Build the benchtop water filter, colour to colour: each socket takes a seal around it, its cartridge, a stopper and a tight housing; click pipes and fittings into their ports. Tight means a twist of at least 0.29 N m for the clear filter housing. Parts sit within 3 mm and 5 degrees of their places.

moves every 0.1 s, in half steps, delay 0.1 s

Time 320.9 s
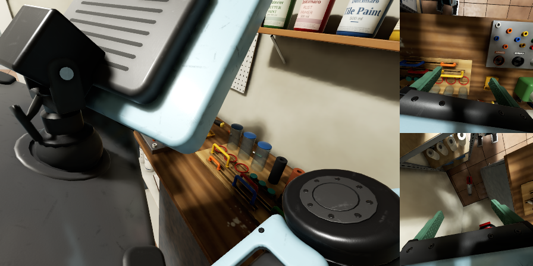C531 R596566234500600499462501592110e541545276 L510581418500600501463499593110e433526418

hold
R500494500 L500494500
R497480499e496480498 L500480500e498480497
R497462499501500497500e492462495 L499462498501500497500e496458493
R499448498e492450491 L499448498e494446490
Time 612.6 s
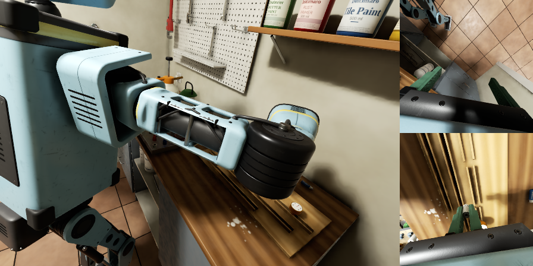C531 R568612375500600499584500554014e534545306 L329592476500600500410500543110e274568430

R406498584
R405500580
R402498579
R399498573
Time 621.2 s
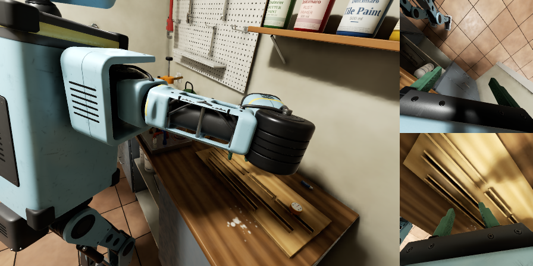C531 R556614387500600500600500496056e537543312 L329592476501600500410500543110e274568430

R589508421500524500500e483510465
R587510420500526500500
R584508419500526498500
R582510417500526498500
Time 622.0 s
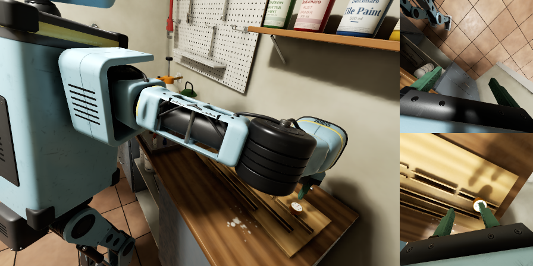C531 R592618352500600500591501458056e534544306 L329592476500600500410500543110e274568430

R515502486498506499500
R503500495
hold
hold
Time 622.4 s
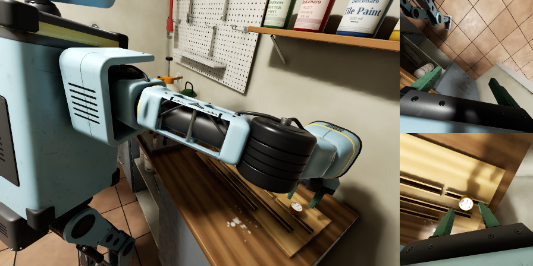C531 R596618349500600499589500454056e534544306 L329592476500600500410500543110e274568430

R500510500
R498522500
R498536500502500500500
R500546500
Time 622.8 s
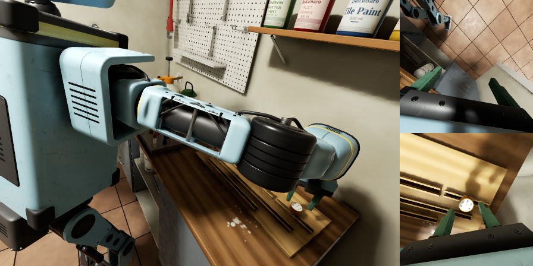C531 R595624349500600500589500454056e535544307 L329592476500600500410500543110e274568430

R500540500
R500526500
R500512500
R500504498500500500467
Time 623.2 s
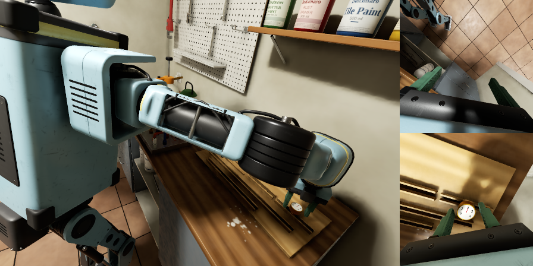C531 R595629349500600500589500454056e536544309 L329592476500600500410500543110e274568430

hold
R500500500
hold
R500496500
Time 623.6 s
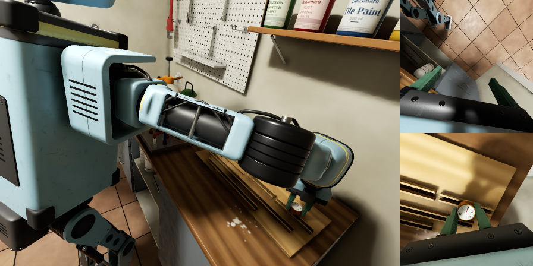C531 R595629349500600500589500454036e536544309 L329592476500600500410500543110e274568430

R500482500
R499468502e492504485
R490460509
R480458518
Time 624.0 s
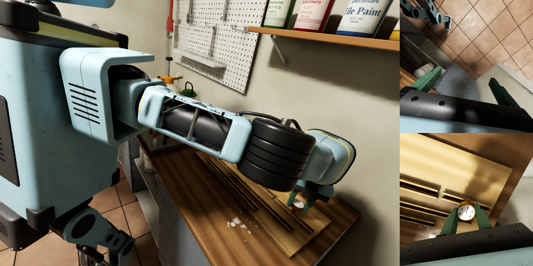C531 R594623350500600500589500454036e534544306 L329592476500600500410500543110e274568430

R461458533
R439460551
R422462565
R412466576e497502495
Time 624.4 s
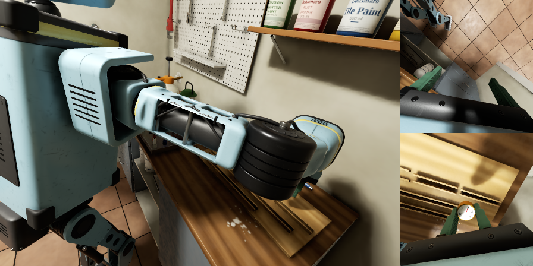C531 R579613362501600500589499454036e532543303 L329592476500600500410500543110e274568430

R407470580e503504505
R407472582e510500516
R407474580e518500529
R405474580
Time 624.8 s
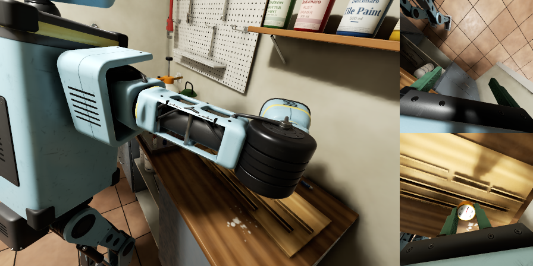C531 R561608378501600500589499454036e534544306 L329592476500600500410500543110e274568430

R405474582
R407476580
R407474582
R405474580
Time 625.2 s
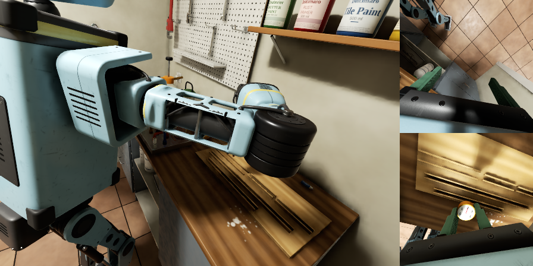C531 R540602396501600500589499454036e540542318 L329592476500600500410500543110e274568430

R405474580500498502500
R407474580
R407474580
R407474582e511480617
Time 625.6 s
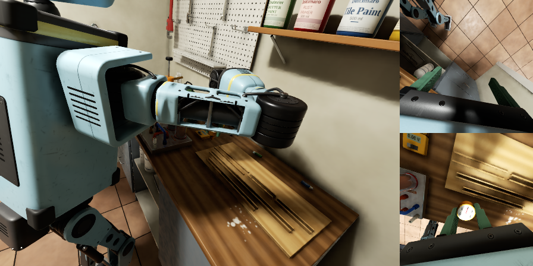C531 R519596413500600500589500455036e545541340 L329592476500600500410500543110e274568430

R407474580
R407472580
R407472580
R407474580
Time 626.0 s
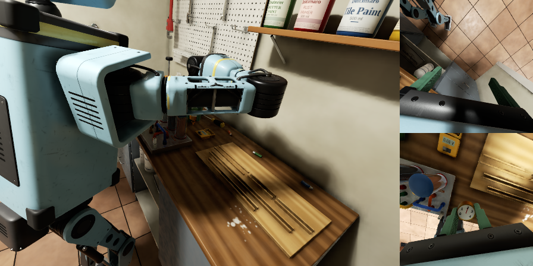C531 R499590431501600500589499455036e543536368 L329592476500600500410500543110e274568430

R407478582e458478618
R407486580e448480612
R407508580e442494606
R410534577e438512598
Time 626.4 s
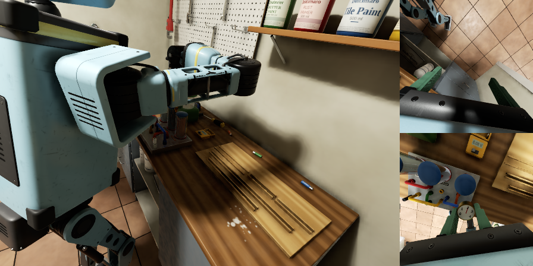C531 R478588449501600500589499455036e532533394 L329592476500600500410500543110e274568430

R422554567e441526583
R436564556e447532565
R455562541
R472558526
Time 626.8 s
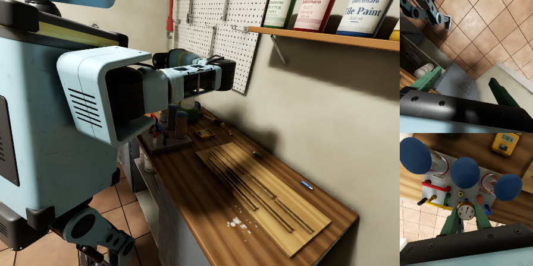C531 R462602462501600500589499455036e520539409 L328592476500600500410500543110e274568430

R487566514
R495576505
R500566502
R500546500
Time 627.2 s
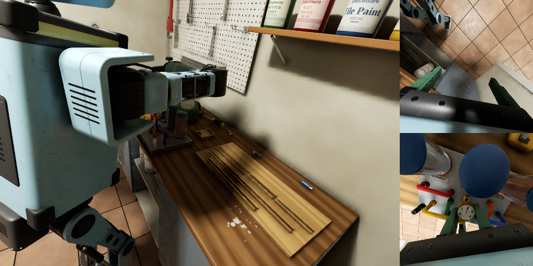C531 R461615463500600500589500455036e517547412 L329592476500600500410500543110e274568430

R500522500
hold
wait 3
R500502500
R500508498
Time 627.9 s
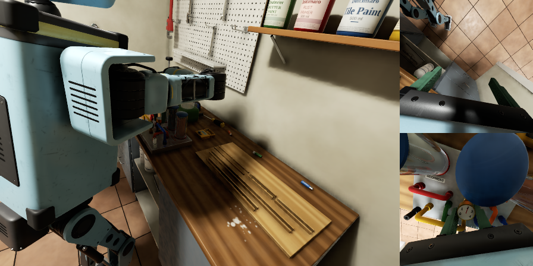C531 R461618463501600500589500455036e517549412 L329592476500600500410500543110e274568430

R500512498
R500510498
R500510500
R500510500
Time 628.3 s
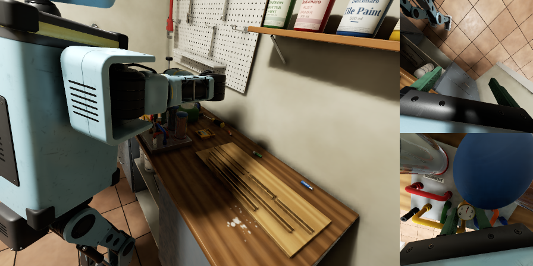C531 R461621463500600500589500455036e517550412 L329592476500600500410500543110e274568430

R500510500
R500510500
R502514500
R502516500
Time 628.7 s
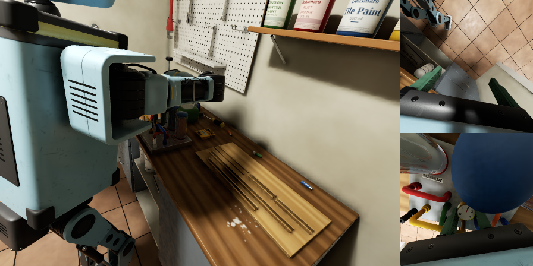C531 R461623462500600500589500455036e517552412 L328592476500600500410500543110e274568430

R502514501500500500500
R502510501
R502514501
R502520501
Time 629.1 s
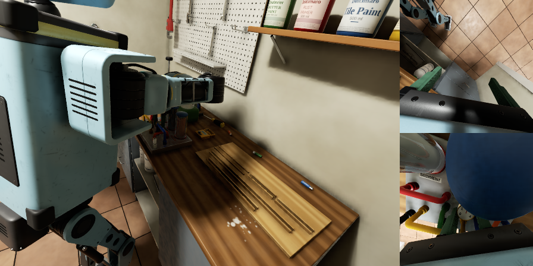C531 R461624462500600500589500455036e517552411 L328592476500600500410500543110e274568430

R502524501
R503528503
R503532503
R503502503
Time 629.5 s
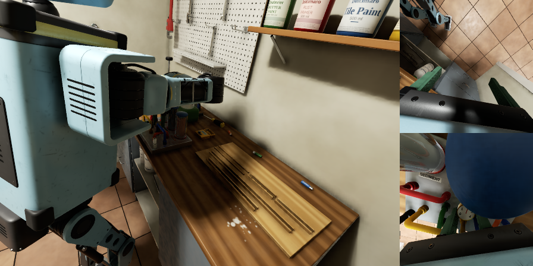C531 R460625462501600501590500455036e516553412 L328592476500600500410500543110e274568430

hold
hold
hold
hold
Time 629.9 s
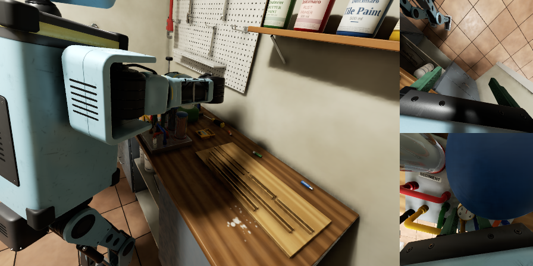C531 R460625462500600500590500456036e517553412 L328592476500600500410500543110e274568430

L500502502
hold
R503498503
R503496503
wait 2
R500500500
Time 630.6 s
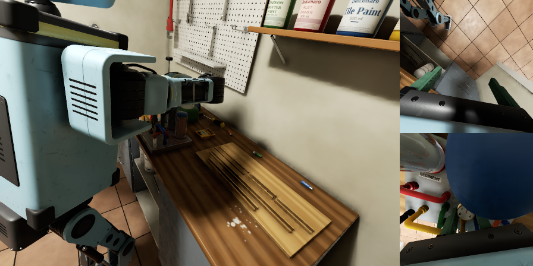C531 R460625462500600500590500455036e517553412 L328592476501600500410500543110e274568430

hold
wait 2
R500500500500500500520
hold
hold
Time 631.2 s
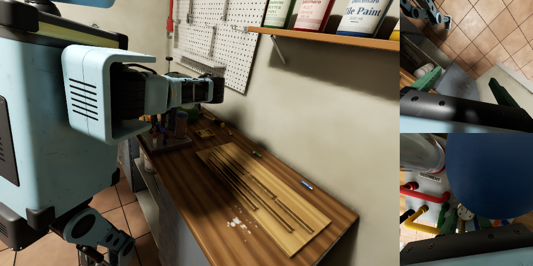C531 R460624462500600500590500456056e517553411 L328592476500600500410500543110e274568430

hold
R500498500
R502484501
R503468503
R500446502
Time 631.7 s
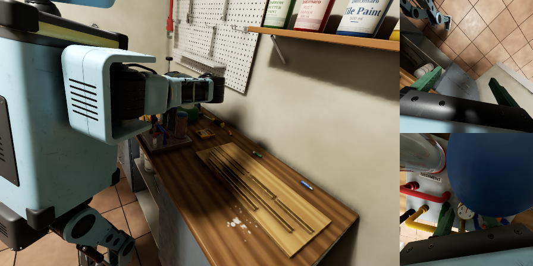C531 R461621463500600501589500455056e517551411 L328592476500600500410500543110e274568430

R498434499
R492436494
R486450485498500500514
R476452477
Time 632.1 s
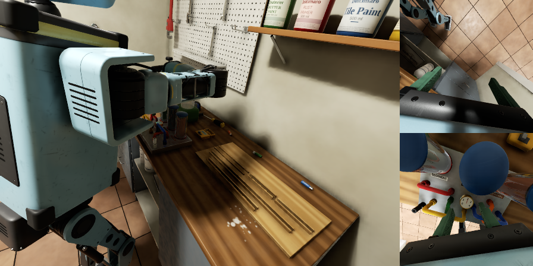C531 R459607461500600500589500455065e518544411 L328592476500600500410500543110e274568430

R463450468
R447444454
R438442444
R438444444
